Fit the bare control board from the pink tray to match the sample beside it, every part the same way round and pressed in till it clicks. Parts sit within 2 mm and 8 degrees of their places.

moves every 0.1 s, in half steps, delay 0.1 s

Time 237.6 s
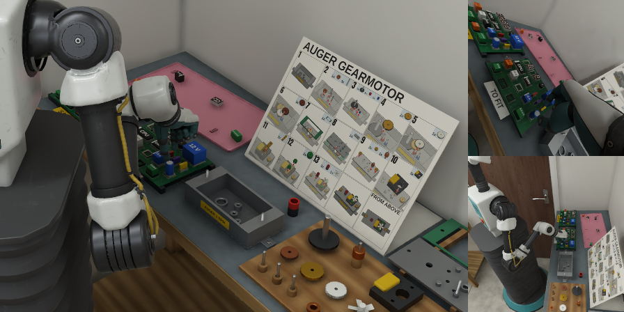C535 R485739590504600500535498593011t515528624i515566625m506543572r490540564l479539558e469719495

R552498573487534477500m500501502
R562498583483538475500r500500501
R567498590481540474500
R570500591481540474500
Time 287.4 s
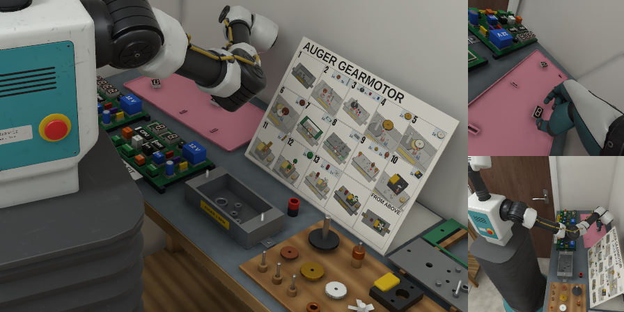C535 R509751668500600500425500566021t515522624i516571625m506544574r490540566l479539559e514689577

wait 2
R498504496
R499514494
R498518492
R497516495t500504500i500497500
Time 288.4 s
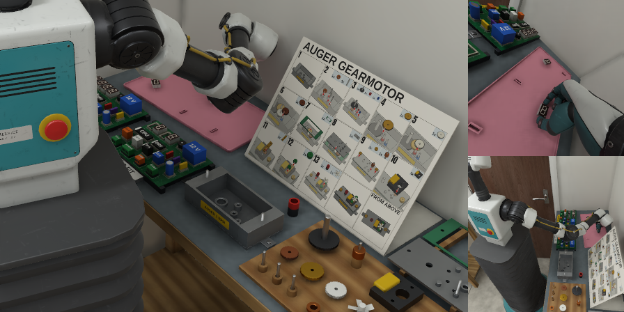C535 R509755667500600500425500566016t515525624i516569625m506544574r490540566l479539559e512690577

Rt500503500i500497500
R498496496t500500501i500496500
Rt501502500i501497500m500500499r500500499l500500499
Rm500500498r500500497l500500498
Rt500505499i500497499m500500497
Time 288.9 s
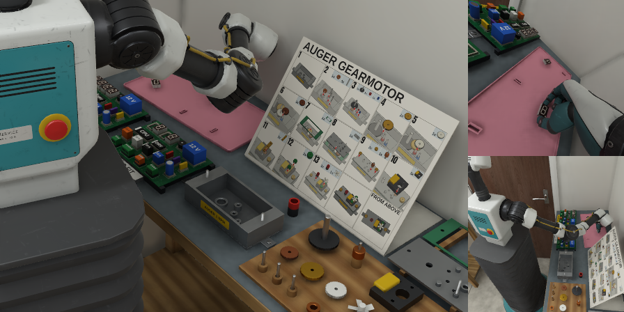C535 R509755668500600500425500566014t515526625i516566626m506544573r490540565l479539559e512690577

Rt500505499m500500497r500500497l500501498
hold
R498492496i500496499
R496484497
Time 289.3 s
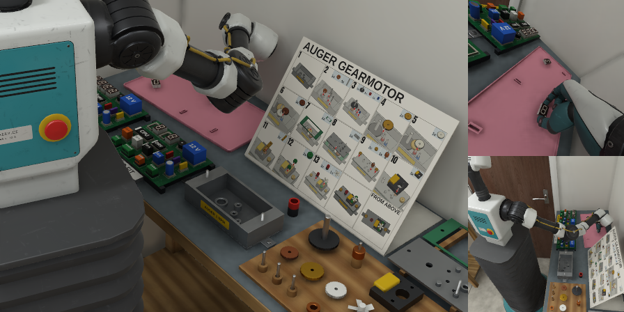C535 R509755667500600500425500566013t515527624i515567625m506544570r491540562l479540557e513690577

R496470495502506499500
R490456489502514499500
R481454478500528500500
R469464468500542500500
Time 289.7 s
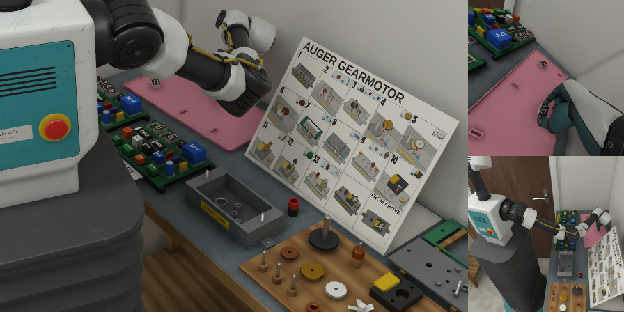C535 R507749666500600500432500573013t515527624i515566625m506544570r491540562l479540557e520689570

R460476462500550500500
R454486460500554500500
R452492461499556503500
R452498459499560503500
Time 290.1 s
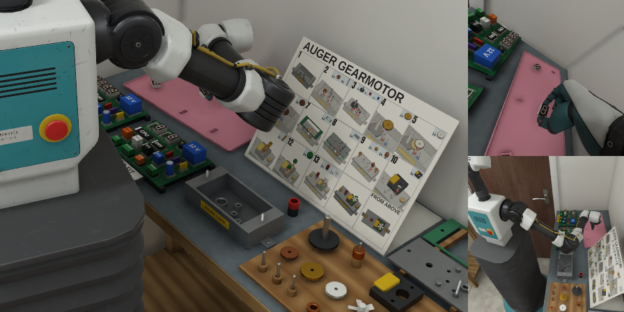C535 R499746658501600500462500593013t515527624i515566625m506544570r491540562l479540557e527690558

R447500454501568502500
R443498450500576500500
R442496448500580500500
R440496449502580499500
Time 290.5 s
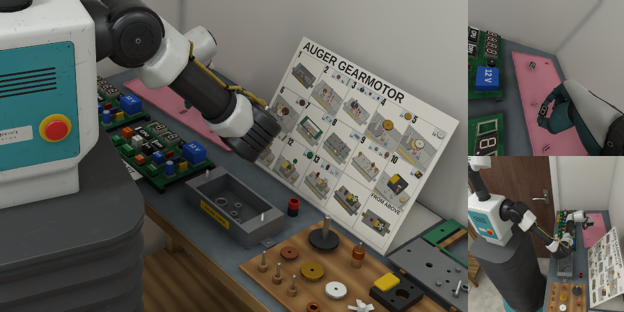C535 R488746648499600500512500599013t515527624i515566625m506544570r491540562l479540557e516705549

R442498448501580497500
R442498448499578498500
R444498452498572501500
R452502459498560501500
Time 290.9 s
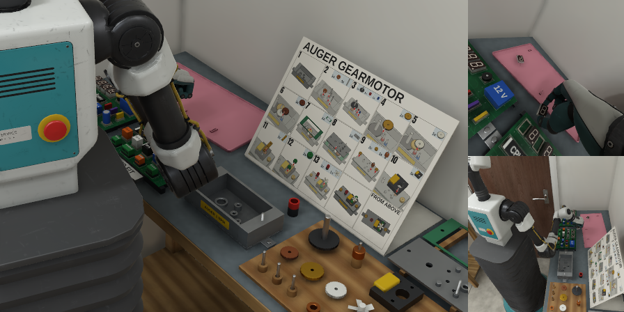C535 R477745638500600501561499579013t515527624i515566625m506544570r491540562l479540557e486720544

R465508472497544499500
R479516483497526499500
R490518494499512498500
R496516497
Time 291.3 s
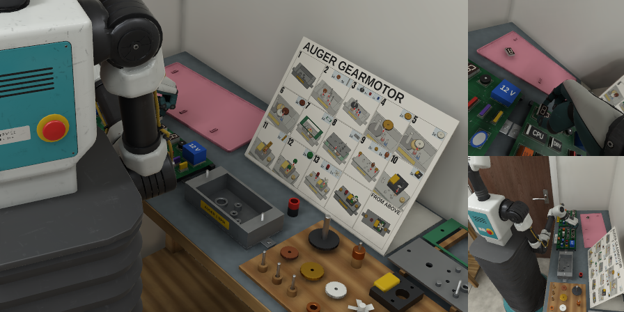C535 R473748634500600501577499563013t515527624i515566625m506544570r491540562l479540557e474722543

R499508498
hold
hold
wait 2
R496500500499498498500
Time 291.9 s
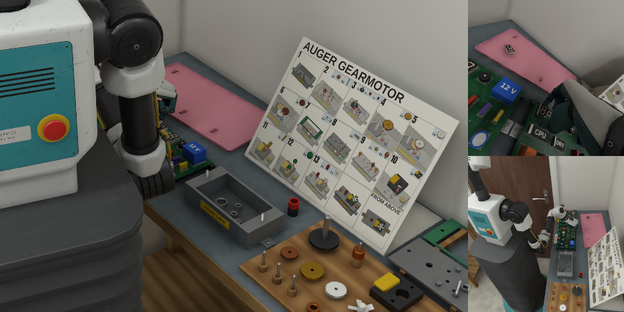C535 R473750633500600501577499563013t515527624i515566625m506544570r491540562l479540557e474722542

R494502501501496497500
R496504500
R497506499
R499508498
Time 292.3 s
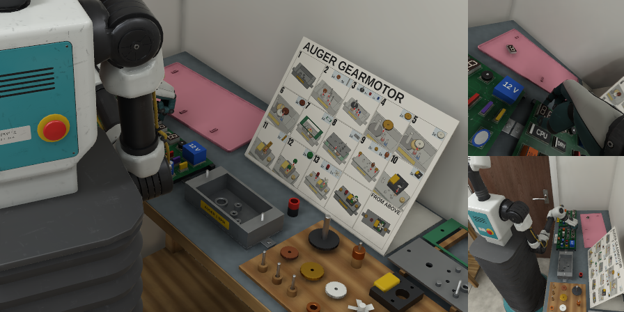C535 R472751634502600501576498565013t515527624i515566625m506544570r491540562l479540557e473722542

R497508499
hold
hold
hold
Rt500502500i501498500
